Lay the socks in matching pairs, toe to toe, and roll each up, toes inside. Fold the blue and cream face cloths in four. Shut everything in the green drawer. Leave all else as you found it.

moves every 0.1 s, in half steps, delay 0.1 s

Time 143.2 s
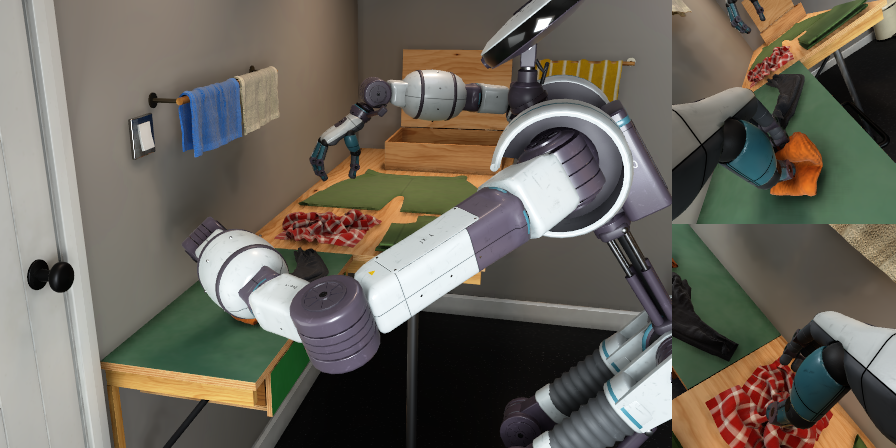C518 R495627761500600500401500484061t521517653i530598654m506598654e632582780 L448670631505598520476521405009t521458654i530427654m506428654e496622502

L501496502488500501500
L500492506482498503500
L500490508476498504500
L502488508473500507500
L502490508473500507500
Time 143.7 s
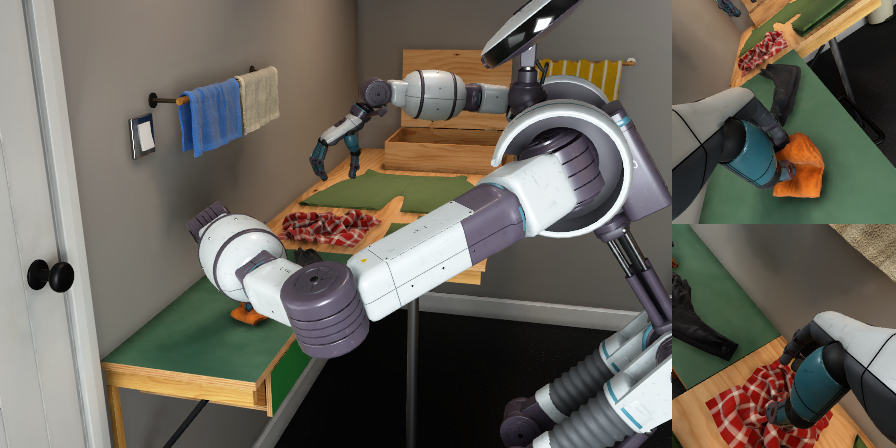C518 R495627761500600500401500484061t521517653i530598654m506598654e632582780 L448669632502600505477505403010t521458654i530428654m506428654e492618506

L501490510471500506500
L501492512471500506500e469462544
L503492512471500508500
L503494510471500508500
L503494510471500506500
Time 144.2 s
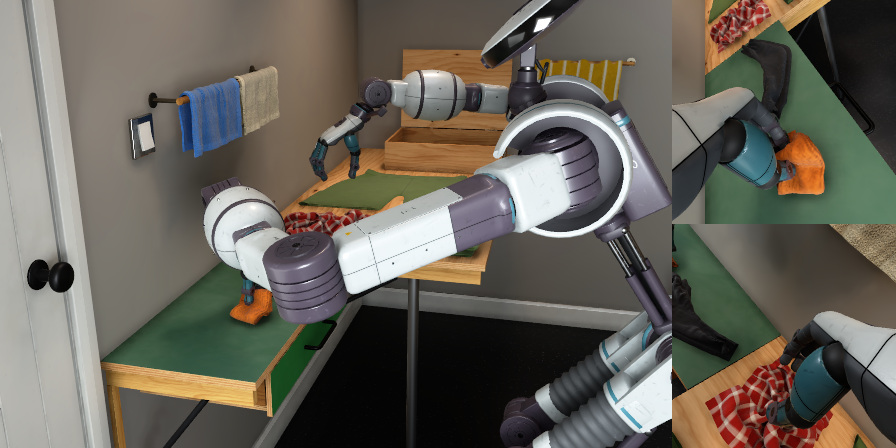C518 R495627761500600500401500484061t521517653i530598654m506598654e632582780 L448666633495597478477477405010t521458654i530428654m506429654e485608516

L503496510471500506500
L501496510471500508500
L503498512471500508500
L503500512471500506500
L503502510471500506500e483474559
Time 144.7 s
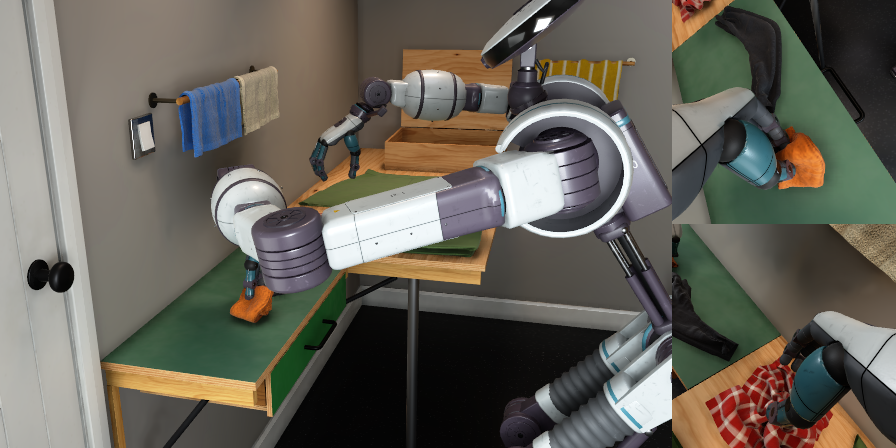C518 R495627761500600500401500484061t521517653i530598654m506598654e632582780 L448665634488586450480449417010t521458654i530428654m506429654e478601533

L503504510471500508500
L503502512471500508500
L503504512471500506500
L503504512471500506500
L503506510471500508500
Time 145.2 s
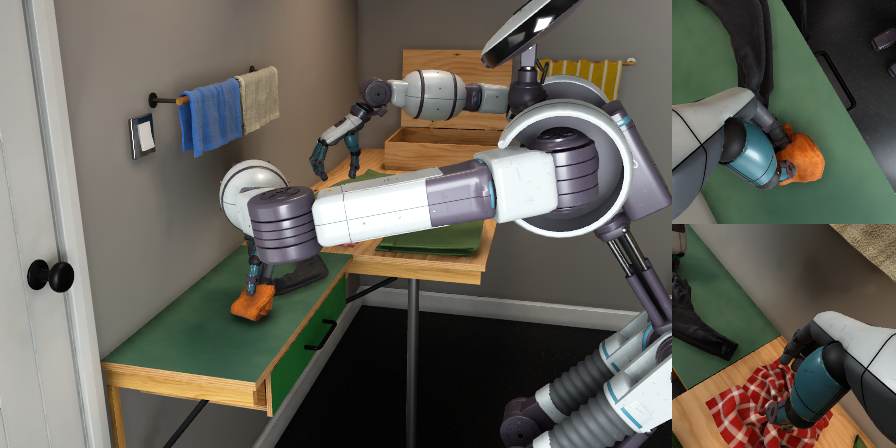C518 R495627761500600500401500484061t521517653i530598654m506598654e632582780 L449665636484570430484429432010t521458654i530428654m506429654e475597547

L503506510473500507500
L503506510473500507500
L502506508475500507500
L502506508480502503500e500490546
L502504506487502504500
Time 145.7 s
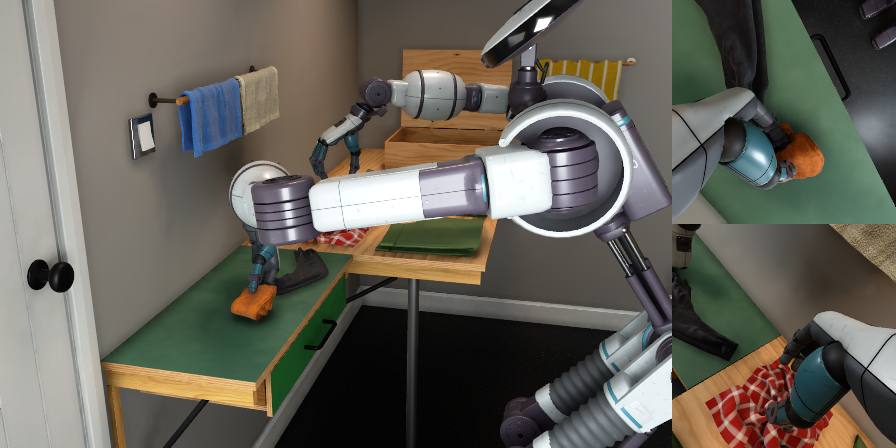C518 R495627761500600500401500484061t521517653i530598654m506598654e632582780 L449666637479548415489412453010t521458654i530428654m506429654e474594565

L501502502492500502500
hold
hold
hold
hold
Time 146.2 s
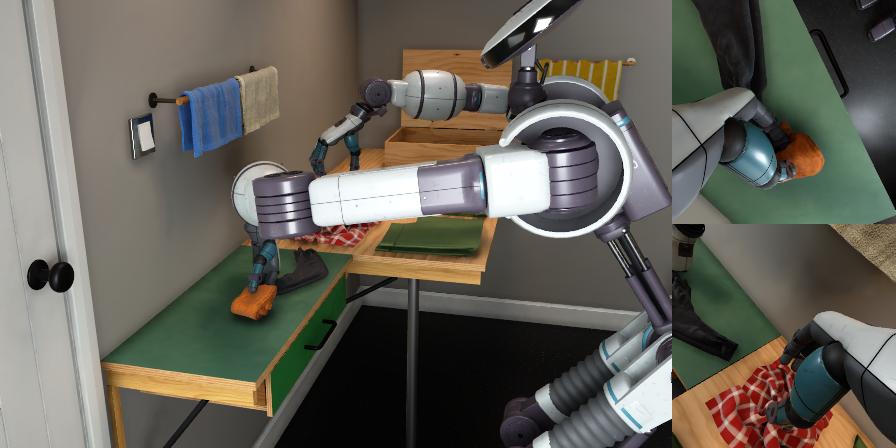C518 R495627761500600500401500484061t521517653i530598654m506598654e632582780 L449666637479545413490411456010t521458654i530428654m506429654e474594568

L500502508
L502504514
L503504518502502499500
L500504516
hold
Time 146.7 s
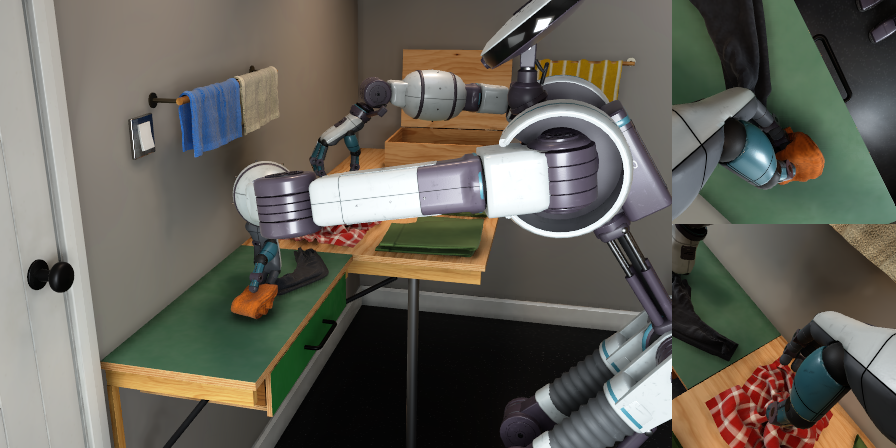C518 R495627761500600500401500484061t521517653i530598654m506598654e632582780 L449667641478546414489411456010t521458654i530428654m506429654e475595570

L501502502
hold
L500500500
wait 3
Li500501500
Lt500501499i500498500m500497500
Lt500504499i500494500m500493500
Lt500506500i500493500m500492500
Li500494500m500494500
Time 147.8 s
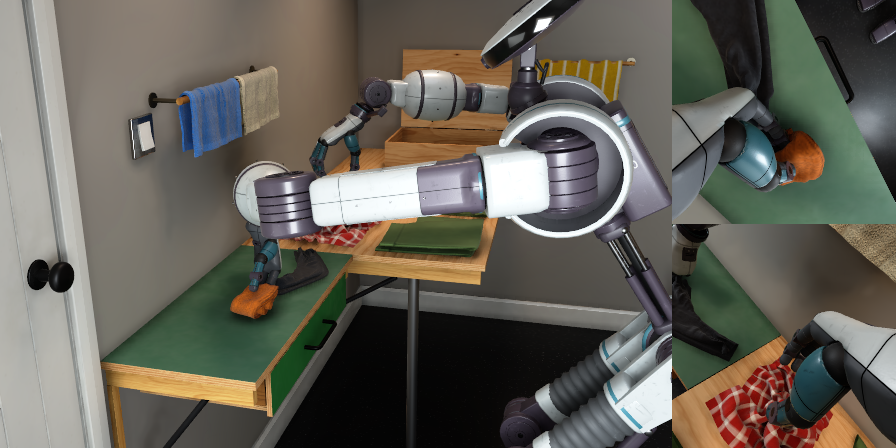C518 R495627761500600500401500484061t521517653i530598654m506598654e632582780 L449667641478546414489411455016t521461653i530424654m506424654e475595571

Lm500496500
hold
Lm500497501
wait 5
Lm499497501
hold
L503498510
L505492526504500499500
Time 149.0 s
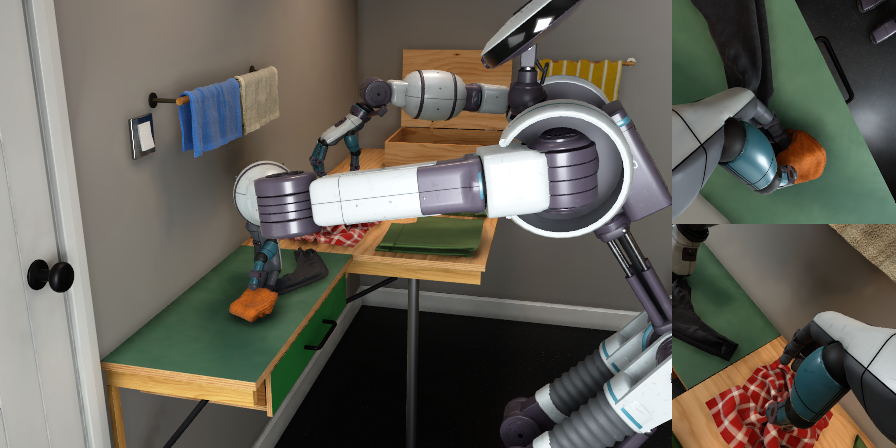C518 R495627761500600500401500484061t521517653i530598654m506598654e632582780 L449667642478546414489411455025t521465654i530420654m505419655e475595571

L508484535510500497500
L510474535515500496500m501501500
L507466527521502494500m501502499
L505460517525504493500
L502458508527504493500e494486456
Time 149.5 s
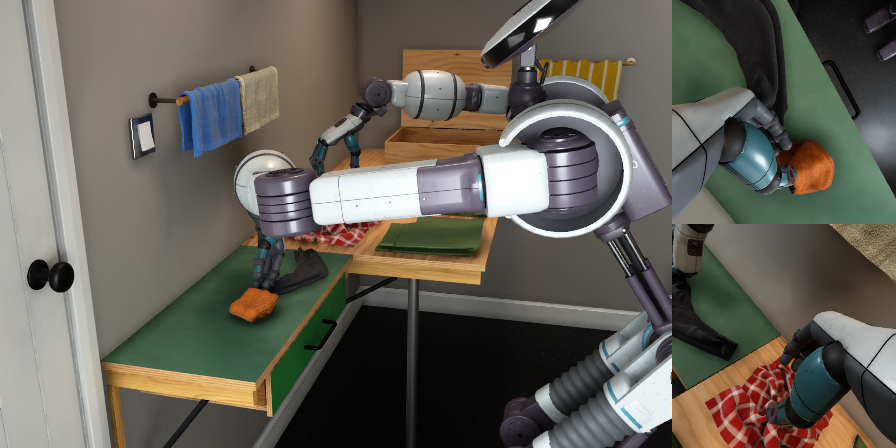C518 R495627761500600500401500484061t521517653i530598654m506598654e632582780 L451661650479558421485418444025t521465654i530420654m506419655e475594571

L501462504527502493500
L501468502527504493500
L501476502526506491500
L500478500526506491500
L502482499526506491500
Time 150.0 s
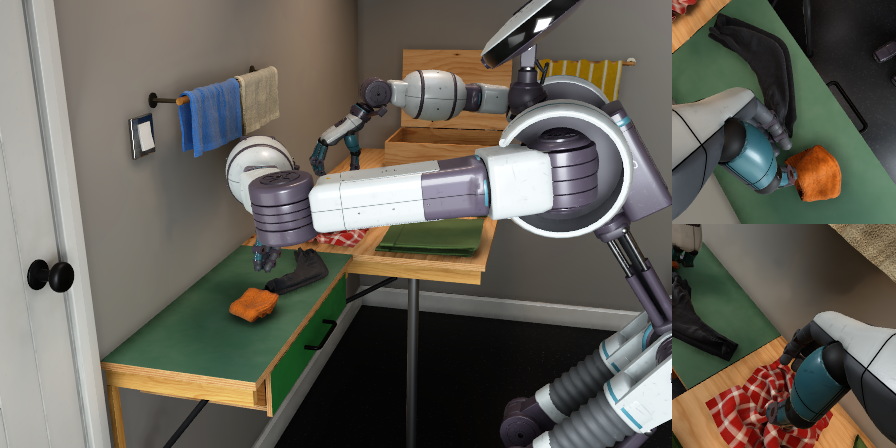C518 R495627761500600500401500484061t521517653i530598654m506598654e632582780 L452653652481577439477436426025t521465654i530420654m506419654e474593559

L501482498526506491500
L499484498526506491500
L499486498526506491500e506516455
L501490498526506491500e508518454
L499492496525506491500e509520458
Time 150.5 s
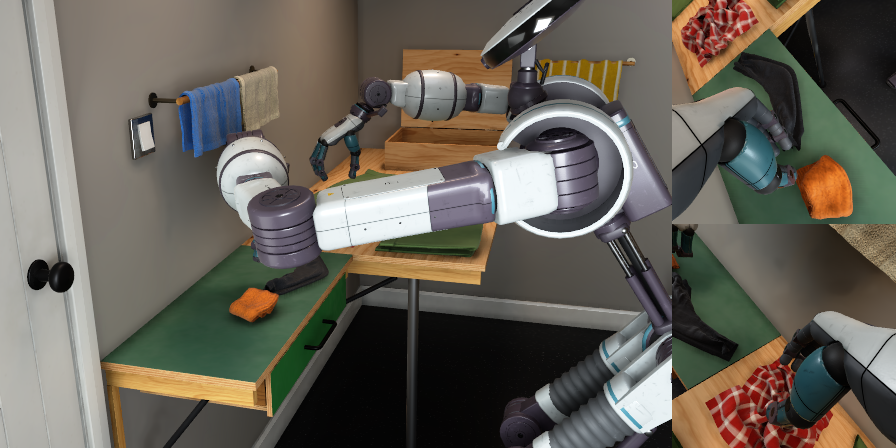C518 R495627761500600500401500484061t521517653i530598654m506598654e632582780 L452649653486591462467459415025t521465654i530420654m506419654e475597546

L499496496523506492500
L499498496517504493500
hold
hold
hold
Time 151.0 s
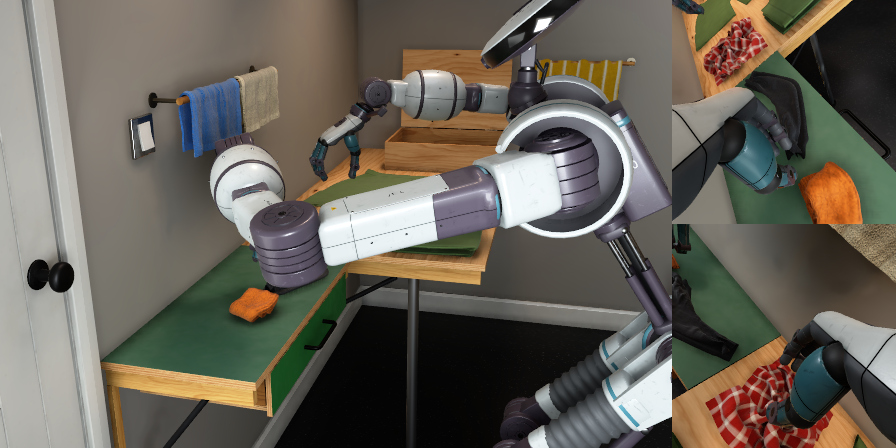C518 R495627761500600500401500484061t521517653i530598654m506598654e632582780 L453649653490597476462474411025t521465654i530420654m506419654e477602538

hold
hold
L499500496 B500499500
L498500494 B500497500
L498500492 B500495500
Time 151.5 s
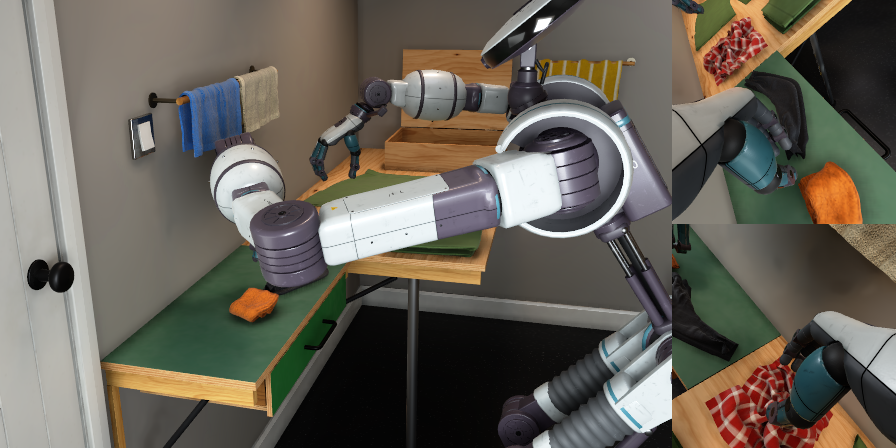C518 R495627762500600500401500484061t521517653i530598654m506598654e632582780 L452649652490597476463474411025t521465654i530420654m506419654e477602538

L497500490 B500494500
L496500487 B500492500
L495500481 B500491500
L494500479 B500490500
L494500479 B500489500
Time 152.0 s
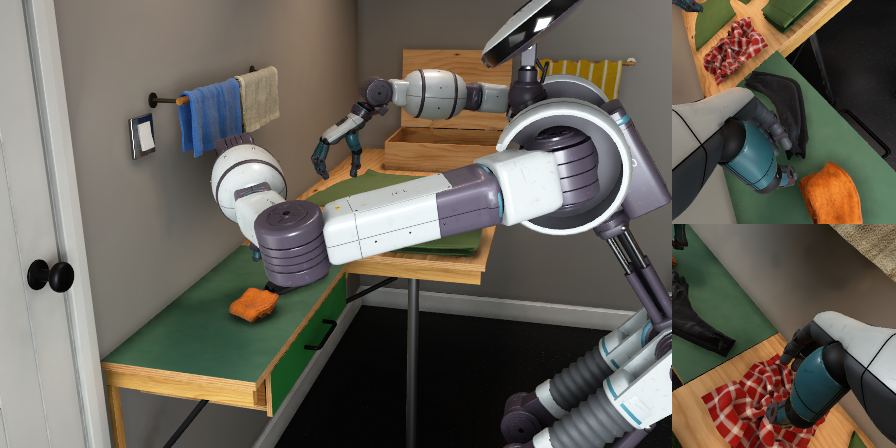C518 R496627765500600500401500484061t521517653i530598654m506598654e633582783 L452649652490597476463474411025t521465654i530420654m506419654e479602538

L494502477 B500488500
L493502473 B500487500
L492500471 B500486499
L492500471 B500485499
L492500471e505492474 B500484500
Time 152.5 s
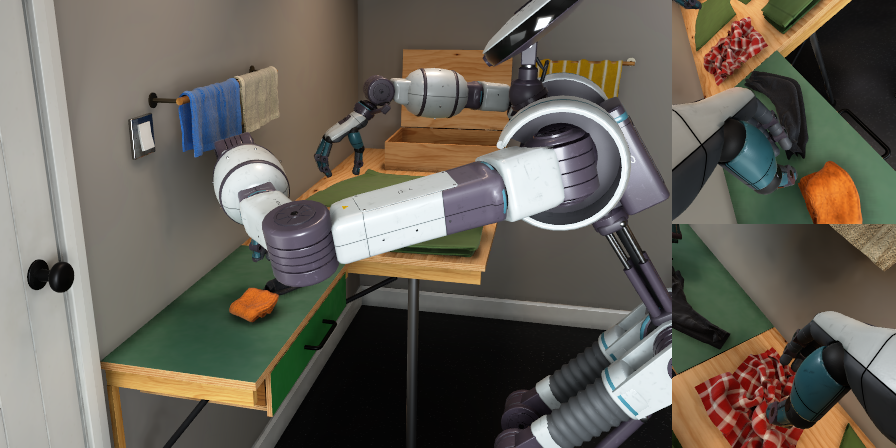C518 R499627773500600500401500484061t521517653i530598654m506598654e636582791 L452649653490597476462474411025t521465654i530420654m506419654e482603540

L491500469 B500484500
L491500469 B500484500
L491500467 B500483500
L491500467 B500483500
L491500469 B500484500
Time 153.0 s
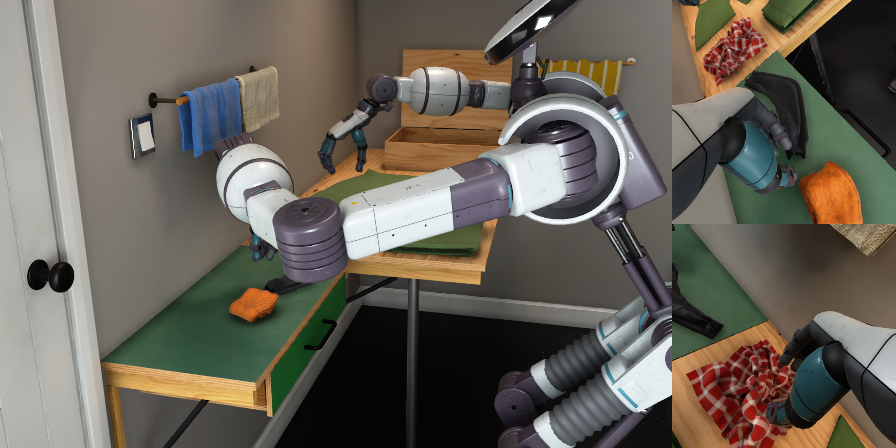C518 R501627782500600500401500484061t521517653i530598654m506598654e638582800 L452649653490597476462474411025t521465654i530420654m506419654e487602542

L491500467 B500484500
L491500467 B500484500
L491500469 B500485500
L492500473 B500485500
L492500473 B500486499
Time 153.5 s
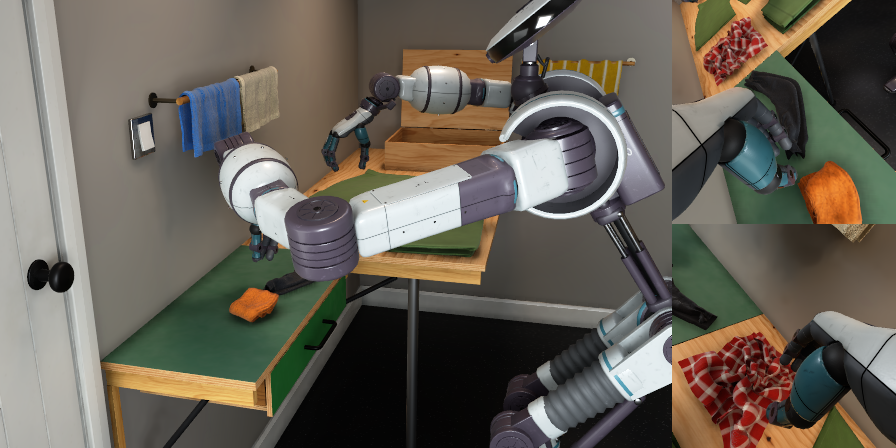C518 R503627790500600500401500484061t521517653i530598654m506598654e640582808 L452649652490597476462474411025t521465654i530420654m506419654e491602544

L493500475e507490479 B500487499
L494500477e506494484 B500488500
L494500477e506494484 B500489500
L494502479e505500488 B500490500
L495498483e505500488 B500491500
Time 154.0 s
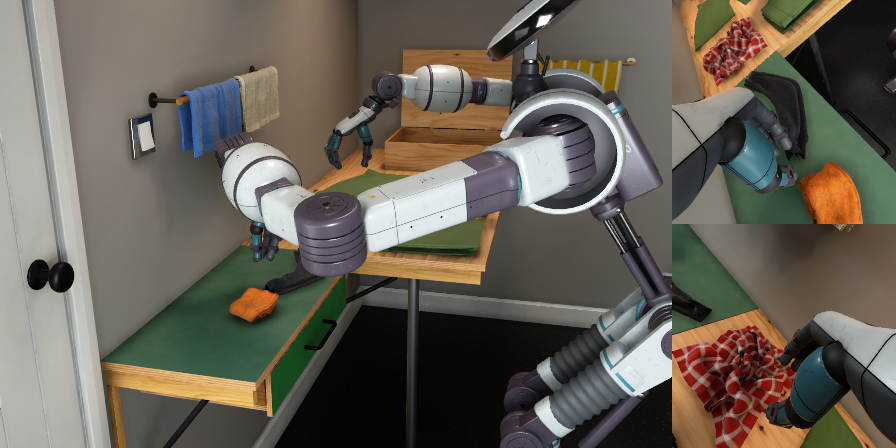C518 R505627796500600500401500484061t521517653i530598654m506598654e642582814 L452649653490597476462474411025t521465654i530420654m506419654e494601545

L496500487 B500493500
L497500488 B500494500
L497500490 B500496500
B500497500
L499500498
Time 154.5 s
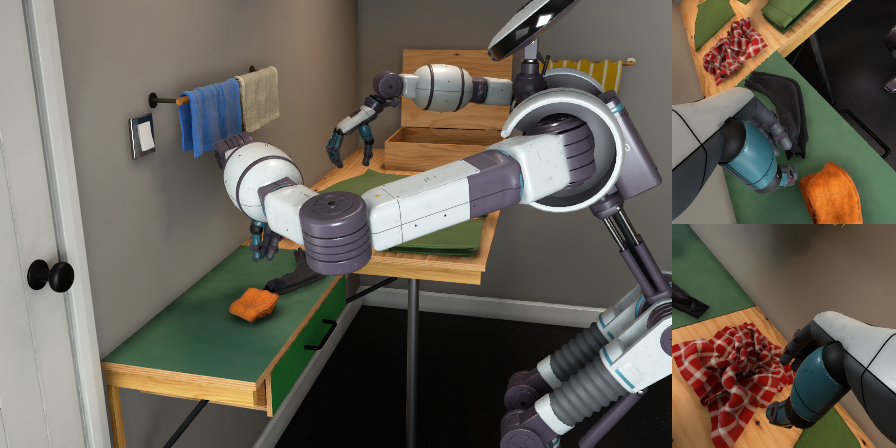C518 R506627799500600500401500484061t521517653i530598654m506598654e643582817 L453649653490597476462474411025t521465654i530420654m506419654e496601546

hold
hold
L501504504507508496500
L500508508512516492500t500504499i500496500m500496500
L501514510514518492500t500506499i500494500m500494500
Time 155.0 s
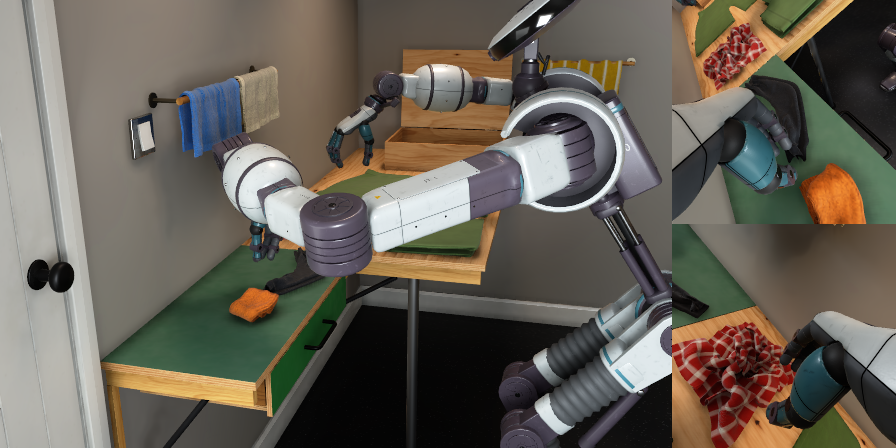C518 R506627799500600500401500484061t521517653i530598654m506598654e643582817 L453649654491598481456479412026t521465653i530419654m506419654e496602547

L501520510516518491500t500505500
L503526510516518491500
L503530510514518492500
L501540512512518492500
L501550510510518493500
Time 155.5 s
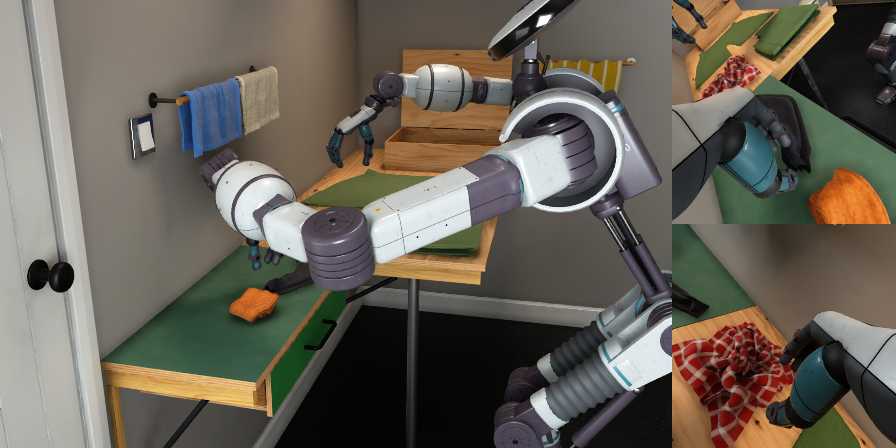C518 R506627799500600500401500484061t521517653i530598654m506598654e643582817 L454657657497600496441495420036t521470653i530414654m506413654e497610549

L500546508507514496500
L502536506503510497500e499512511
L501518502
hold
hold
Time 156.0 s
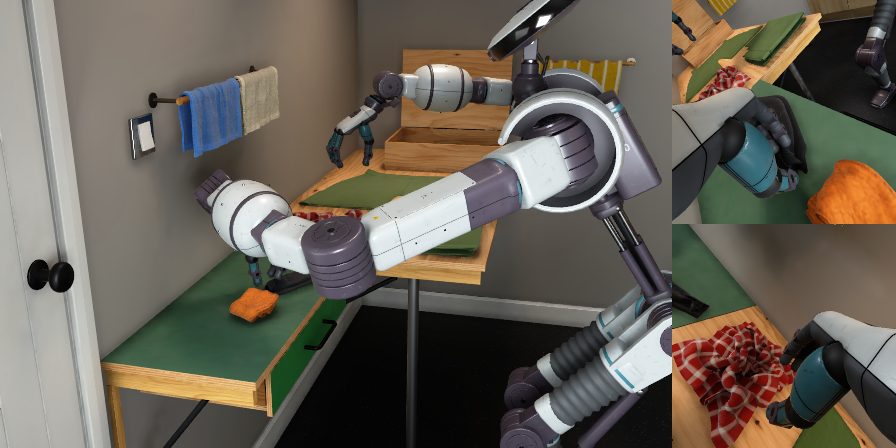C518 R506627800500600500401500484061t521517653i530598654m506598654e643583817 L454665659500600500434500424036t521470653i530414654m506413654e497614552

hold
L502512501503500497500
L502526501507500494500
L502530501509500493500
L501526502509500493500
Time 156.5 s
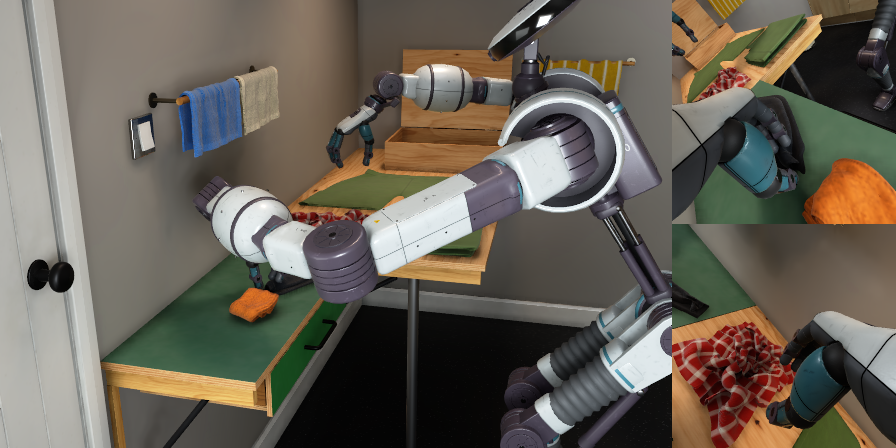C518 R506627800500600500401500484061t521517653i530598654m506598654e643583817 L454668659503600503435504424036t521470653i530414654m506413654e498616552

L501520502
L502514501503500497500
hold
L500502500
hold
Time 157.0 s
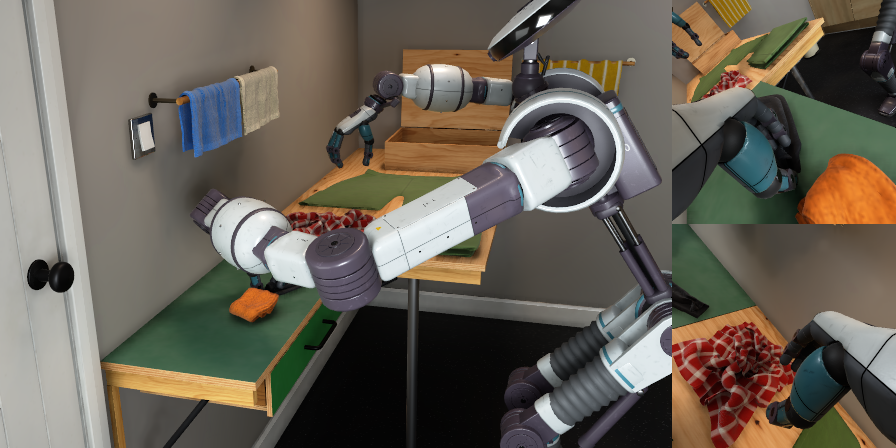C518 R506627800500600500401500484061t521517653i530598654m506598654e643583817 L455672660506600507435509425036t521470653i530414654m506413654e499620552

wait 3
L500502500
L500506500
L500508500
L500506500
L500506500
Lt501500500
L500508500
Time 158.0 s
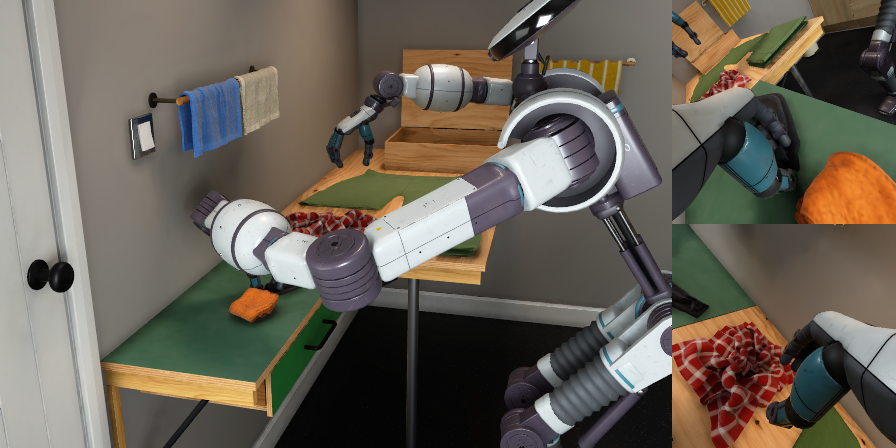C518 R506627800500600500401500484061t521517653i530598654m506598654e643583817 L455673660505600507435509425036t521470653i530414654m506413654e499620552

hold
Lt501501500
L502506499
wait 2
L500506500
Lt501499500i500501500m500501500
Lt500496500i500504500m500504500
hold
Lt500496500i500504500m500504500
Lt500495500i500504500m500505500
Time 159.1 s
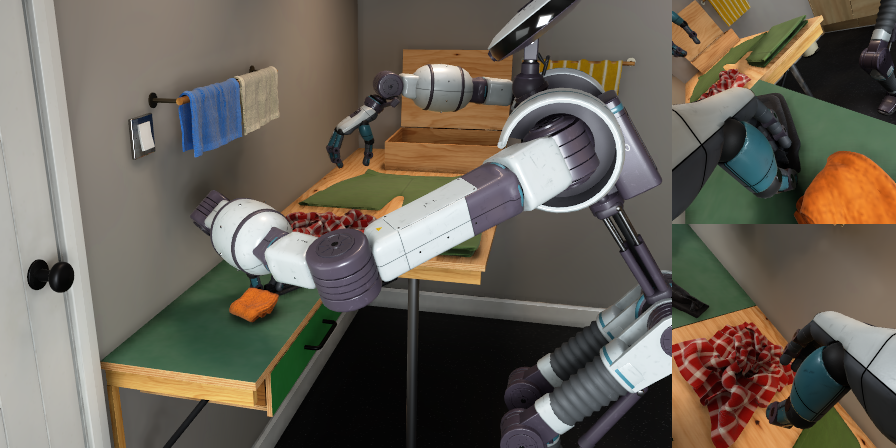C518 R506627799500600500401500484061t521517653i530598654m506598654e643583817 L455673660505600507435508425031t521469653i530417654m506417654e499620552

Li500504500
Lt500495500i500505500m500505500
Lt500495500i500505500m500505500
Lt500495500i500505500m500505500
Lt500494500i500505500m500505500
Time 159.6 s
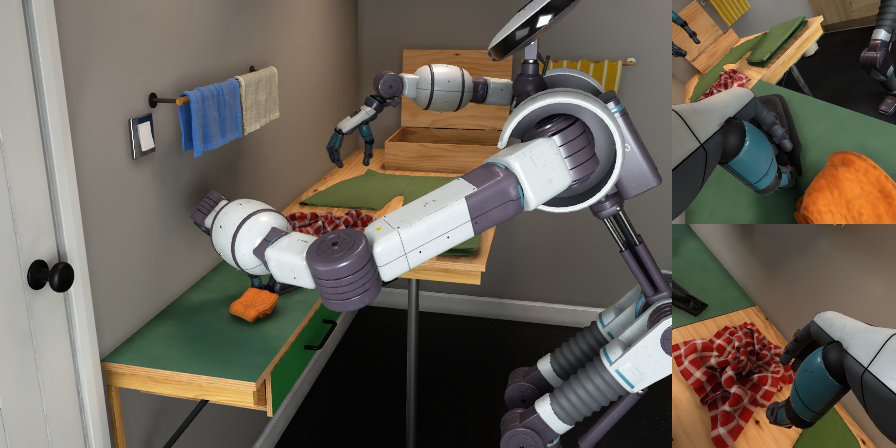C518 R506627800500600500401500484061t521517653i530598654m506598654e643583817 L455673660505600507435508425021t521465654i530424655m506424654e499620552

Lt500494500i500505500m500505500
Lt500493500i500505500m500505500
L502508501t500493499i500505500m500505500
Lt500493499i500505500m500505500
L500506500t501493500i500506500m500505500
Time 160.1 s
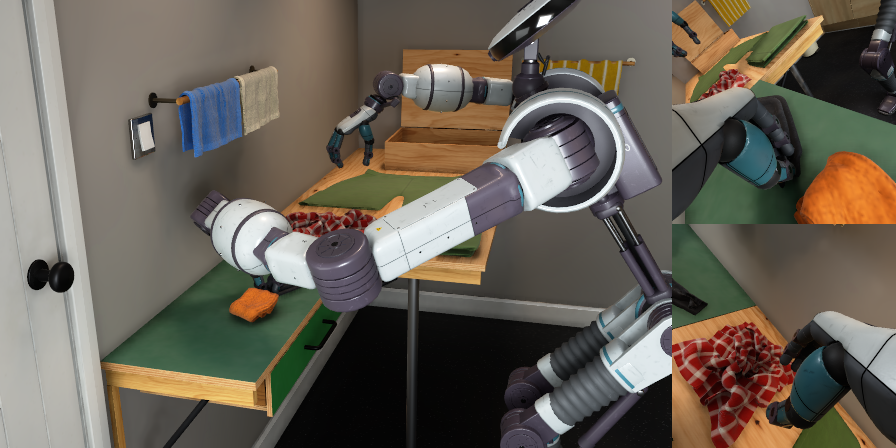C518 R506627800500600500401500484061t521517653i530598654m506598654e643583817 L455673660506600507435509425005t521457653i530432655m506431655e499620552

L500506500i500506500m500505500
Lt500494500i500506499m500505500
Lt500492499m500506499
Lt500495499m500502499
Lt502482494i499512496m500506497
Lt503470488i498521492m501510495
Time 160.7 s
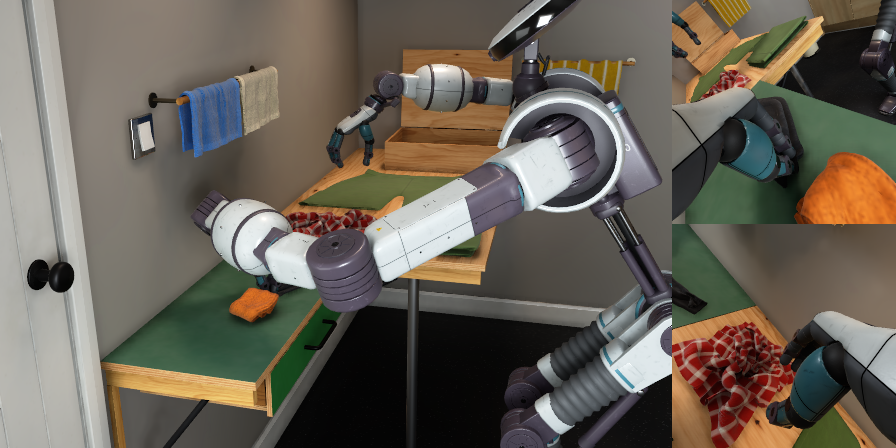C518 R506627800500600500401500484061t521517653i530598654m506598654e643583817 L455673660506600507435509425000t521454655i531436655m506435655e499620552

L500508500t505461482i497527488m501513493
hold
Lm501513493
hold
hold
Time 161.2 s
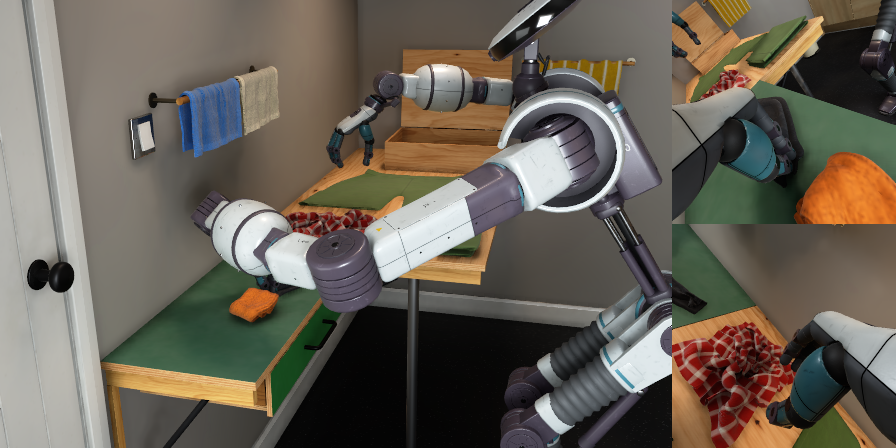C518 R506627800500600500401500484061t521517653i530598654m506598654e643583817 L455673660506600507435509425000t519452654i531440654m504436655e499620552

L500508500
hold
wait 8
L500500500496500501500
L501498502495498504500
L501494504491498507500
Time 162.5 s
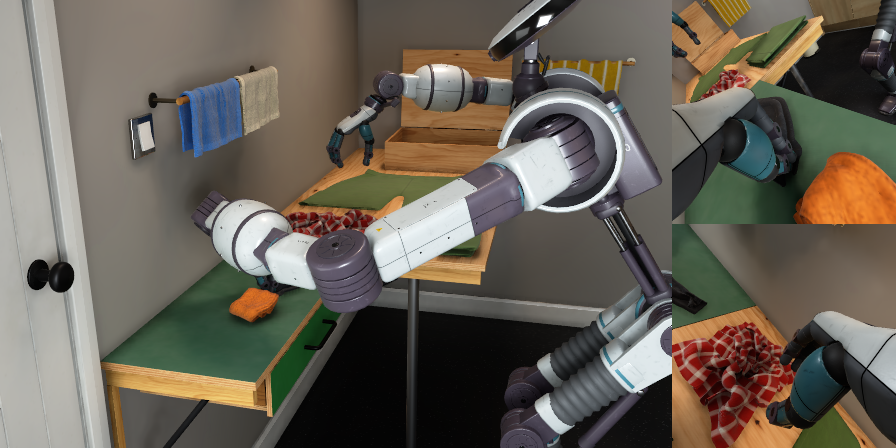C518 R506627800500600500401500484061t521517653i530598654m506598654e643583817 L455673660505600506435508425000t518450653i530444653m503435654e499620552

L503486503488500510500
L506482507485500513500
L507482509481498514500
L507482509482498516500
L507482510482500516500
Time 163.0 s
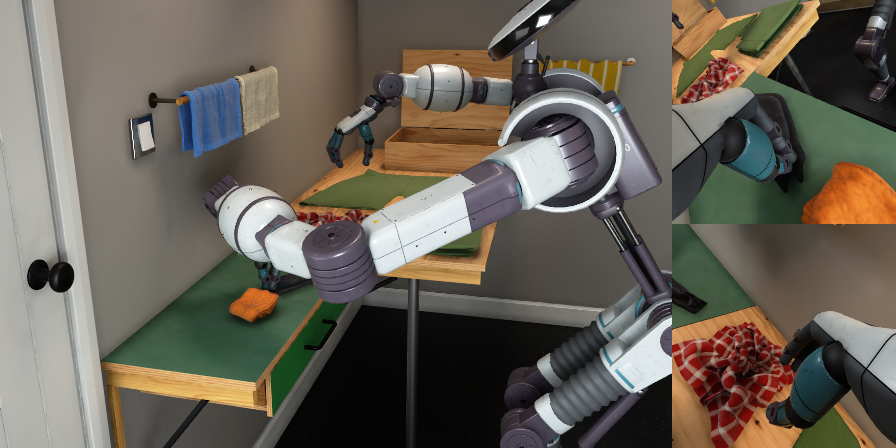C518 R506627800500600500401500484061t521517653i530598654m506598654e643583817 L456669661494600492436490424000t518450653i530444653m503435655e497614554

L509486510480500516500
L507488510480498518500
L508492508480498518500e486472516
L508494508482498516500
L504496507488500510500
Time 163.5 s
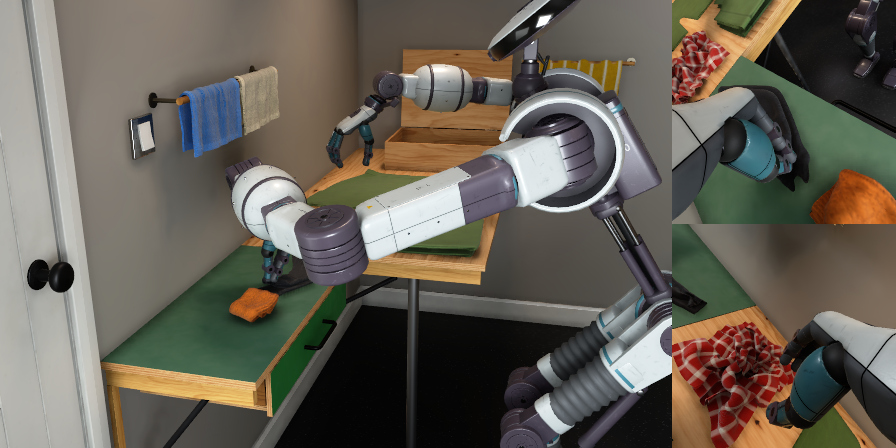C518 R506627800500600500401500484061t521517653i530598654m506598654e643583817 L457666662478594474440466427000t518450653i530444653m503435655e493608559

hold
hold
hold
hold
L496506495510500491500
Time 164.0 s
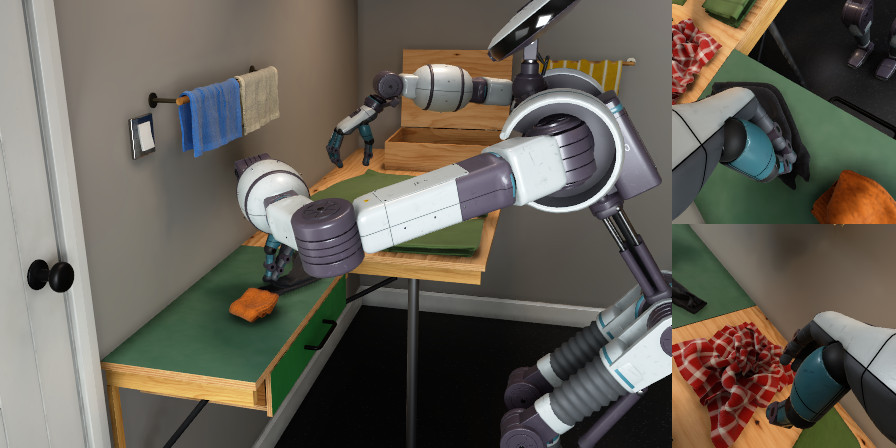C518 R506627799500600500401500484061t521517653i530598654m506598654e643583817 L457666663476593471441462429000t518450653i530444653m503435655e493607559

L493510490520500482500
L490514486523502479500
L490516486523502479500
L490516488524502481500
L491512490522502483500
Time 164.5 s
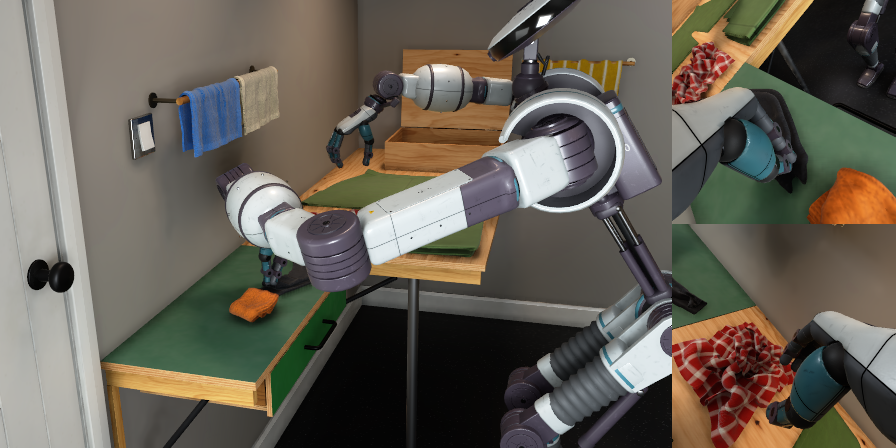C518 R506627799500600500401500484061t521517653i530598654m506598654e643583817 L456669661491599489436486425000t518450653i530444653m503435655e497614554

L493510491517502487500
L496508495510500491500
L499504498505500495500
hold
L500500500
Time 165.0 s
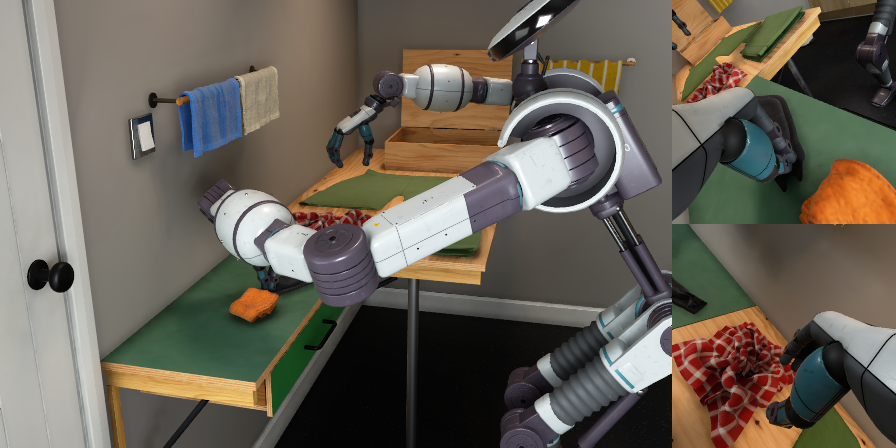C518 R506627800500600500401500484061t521517653i530598654m506598654e643583817 L455671660501600500435501424000t518450653i530444653m503435655e498618553

hold
Lt507465484i498518491m503513494
Lt506478491i499506497m503504497
Lt504503498i501484502m502488499
Lt503522501i501473503m501479500
Lt503528501i501471501m501483499
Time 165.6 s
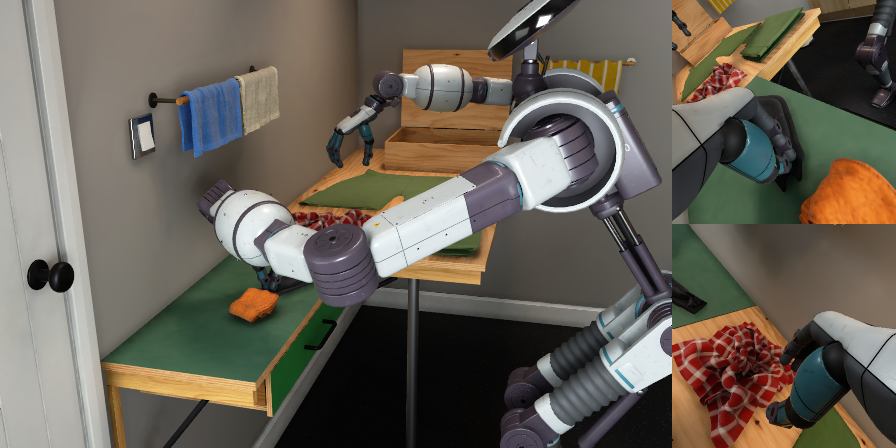C518 R506627800500600500401500484061t521517653i530598654m506598654e643583817 L455671660501600500435501424000t519450652i531437654m505428654e498618553

Li499479500m501483500
Lt500509500m501492500
hold
Lt500499500
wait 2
L501498502
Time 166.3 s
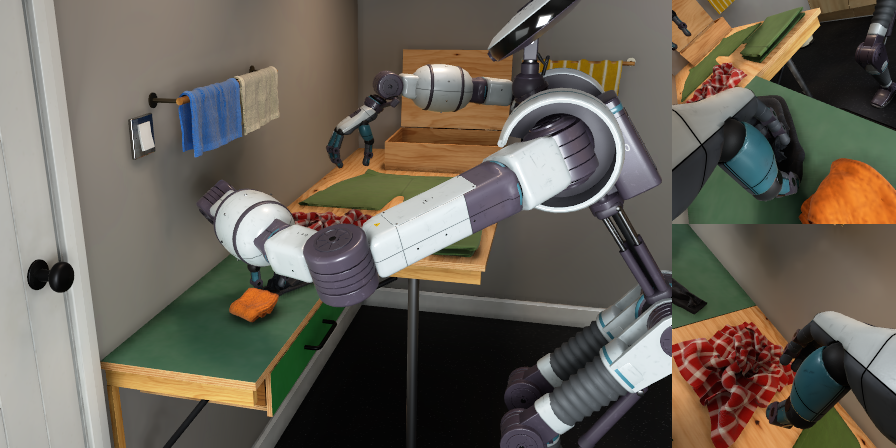C518 R506627800500600500401500484061t521517653i530598654m506598654e643583817 L455671660501600500435501424044t521475653i530410655m506409654e498618553

L501496502
L501494504
L501494504e498490499
L503494503
L502492501
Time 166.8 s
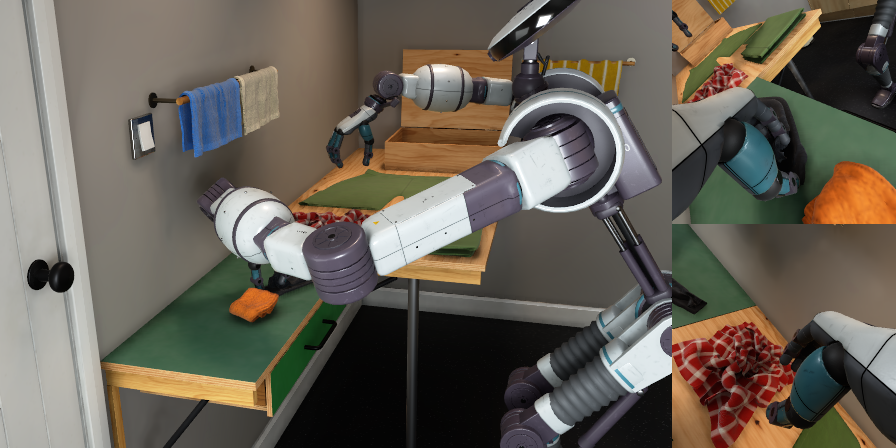C518 R506627800500600500401500484061t521517653i530598654m506598654e643583817 L455669661501600500435500424044t521475653i530410655m506409654e498616553

L501490504
L501490504
L503492503
L503492503
L503490503
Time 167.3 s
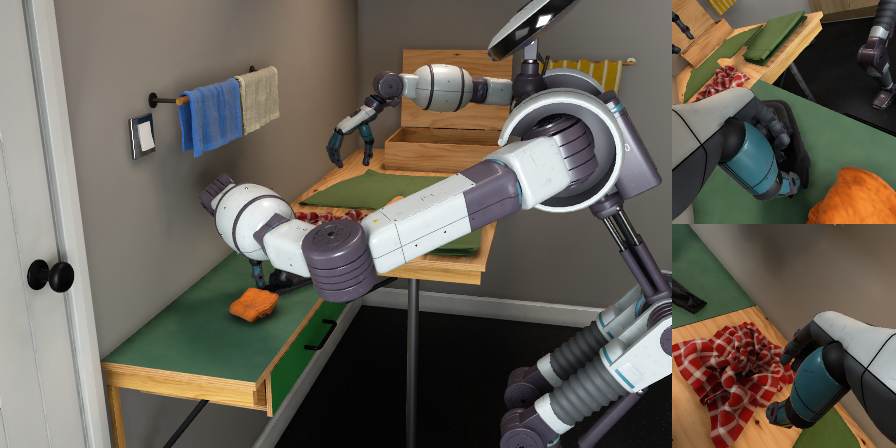C518 R506627800500600500401500484061t521517653i530598654m506598654e643583817 L456667662501600500435500424044t521475653i530410655m506409654e497616553

L503492503
L502496501
hold
hold
L493500491
L487500485
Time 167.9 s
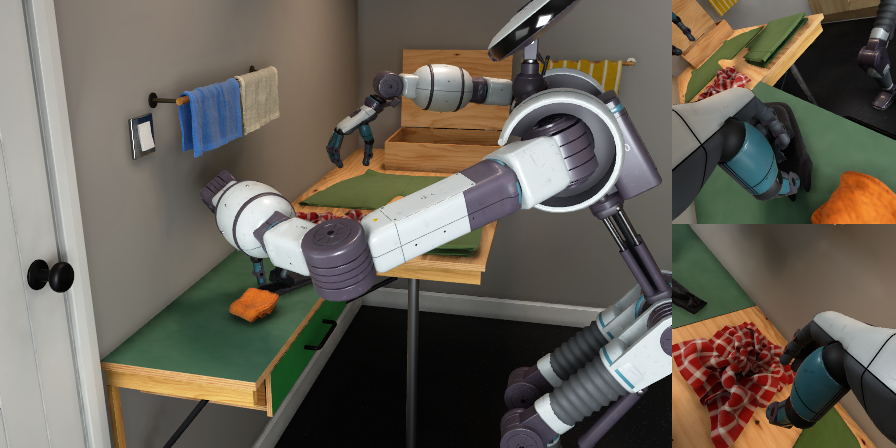C518 R506627800500600500401500484061t521517653i530598654m506598654e643583817 L456666662501600500435500424044t521474653i530410655m506409654e497615553

L484500482
L485500483
L487498485
L488494487
L490486488
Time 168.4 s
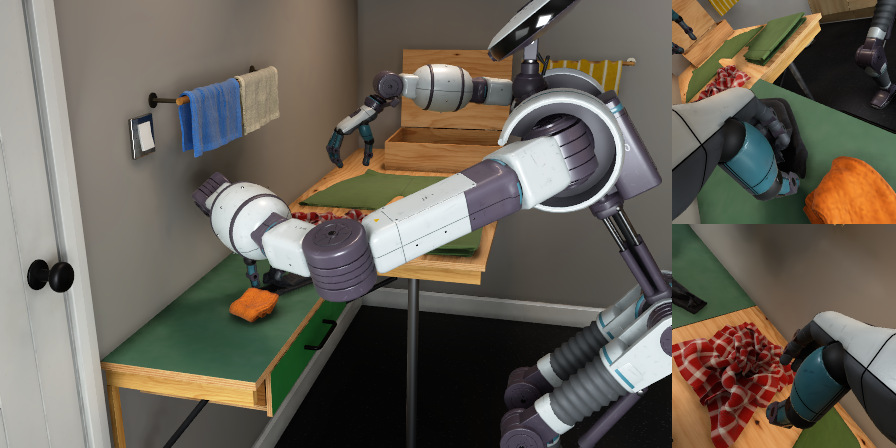C518 R506627800500600500401500484061t521517653i530598654m506598654e643583817 L453666658501600500435501424044t521474653i530410655m506409654e498615552

L491480490
L493476491
L494476493
L497484497
hold
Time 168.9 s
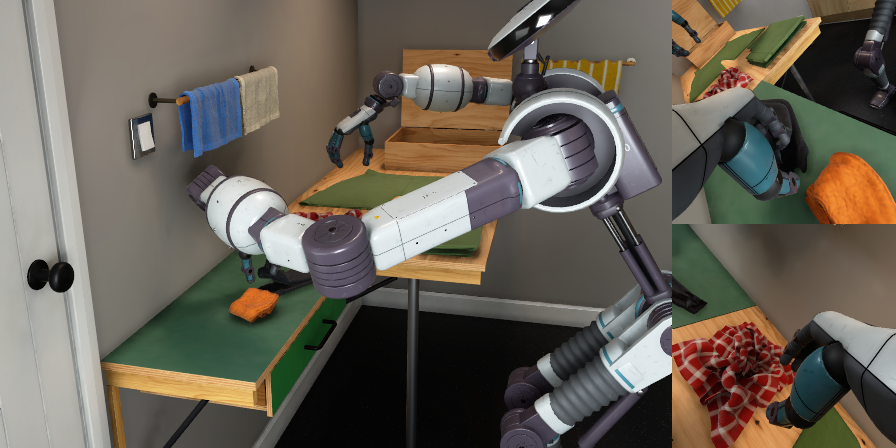C518 R506627800500600500401500484061t521517653i530598654m506598654e643583817 L451660655501600500435501424044t521474653i530410655m506409654e497613551

hold
hold
L502508501495500505500
L503516503490500509500e498490499
L503518503488500510500
L503518503488500510500
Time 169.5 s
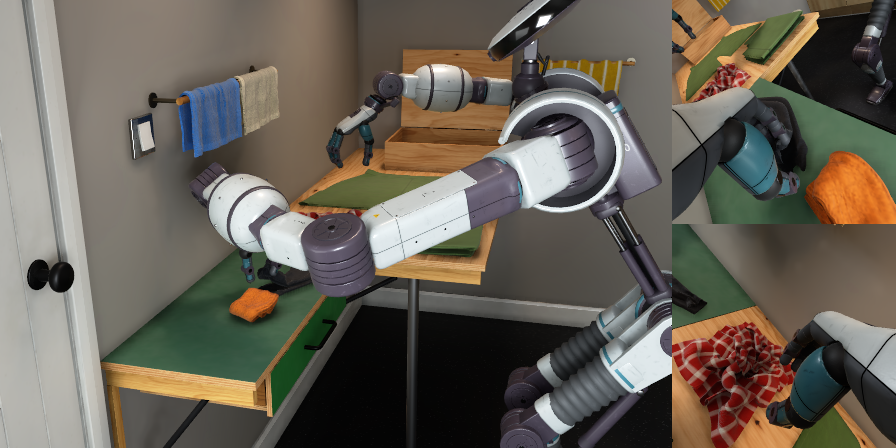C518 R506627799500600500401500484061t521517653i530598654m506598654e643583817 L451662655497600496435496424044t521474653i530410655m506409654e497612551

L505518503491500511500
L504518501491500511500
L504518501488500510500
L503516503490500509500
L503512503491500507500
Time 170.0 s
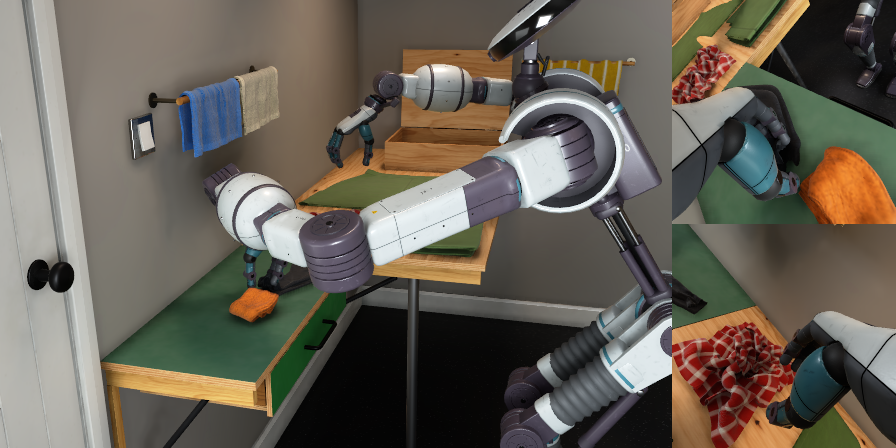C518 R506627799500600500401500484061t521517653i530598654m506598654e643583817 L452667655488598486436481426044t521475653i530410655m506409654e496611552

L502508501495500504500
L500504500
L500502500
hold
hold
